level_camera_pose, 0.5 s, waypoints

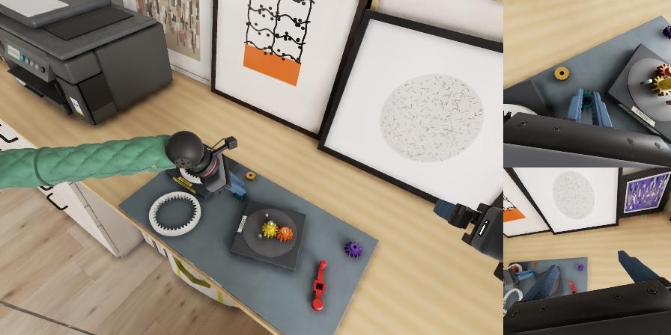R 322 327 206, 29 67 68, 90 6 -44, 110. L -15 645 522, 61 79 11, 18 0 -98, 18. Camera 685, 2 73 68, 100 -3 0
R580582301529567568590506456110 L496661380561579511518500402018

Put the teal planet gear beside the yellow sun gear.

L498653378560580505508500400011
